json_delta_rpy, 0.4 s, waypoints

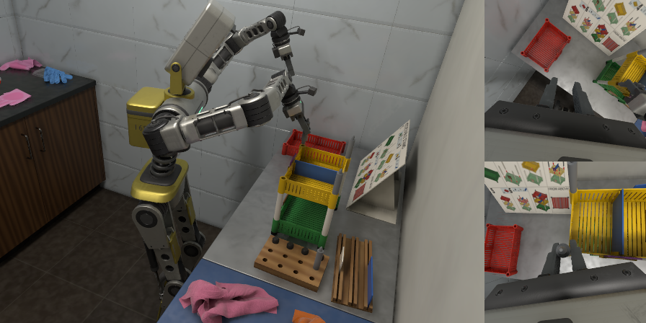R 496 93 309, 57 1 -82, 3 -100 0, 19. L 407 332 440, 42 7 -91, 18 -98 0, 30. Base. Camera 399 -1223 936, -8 85 -52, 99 15 9

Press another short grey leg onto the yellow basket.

{"right": {"position": {"x": 0.1, "y": 0.0, "z": -11.1}, "rotation": {"roll": -0.4, "pitch": -0.3, "yaw": 0.0}, "grip": 0.00}, "left": {"position": {"x": -0.1, "y": -0.1, "z": 0.0}}}
